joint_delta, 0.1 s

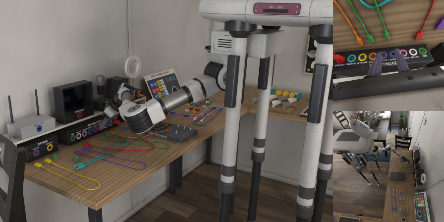R joints -63 68 94 111 -38 -76 -62, 814 58 75, 56 10 -82, -20 98 -1, 31. Torso joints 663. Base. Camera -345 1243 665, 53 -79 -30, -83 -56 1

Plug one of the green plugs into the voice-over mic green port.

R501493505495509502495500 B500500500
